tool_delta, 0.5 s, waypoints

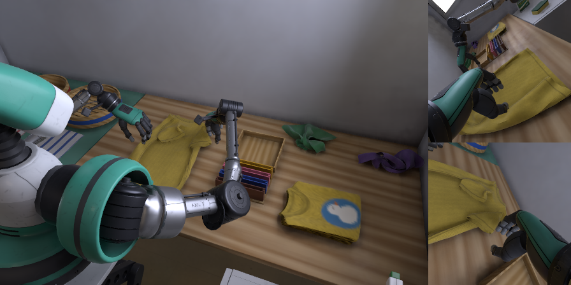R -28 779 949, -1 100 3, -40 -4 92, 34, tips 15 22 124, 21 71 126, 4 71 125, -12 72 122, -27 74 109. L -297 746 906, 12 99 -5, -95 13 30, 34, tips 15 -22 124, 21 -71 126, 4 -71 125, -13 -72 122, -27 -74 109. Base. Camera 1680, -2 65 76, 100 3 0

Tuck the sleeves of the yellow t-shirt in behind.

R500500500500500500501t500500500m500499499r500501500l500500500 L447505541501500505501t500501500i500500500m500500500r500500499l500500500 B500500500
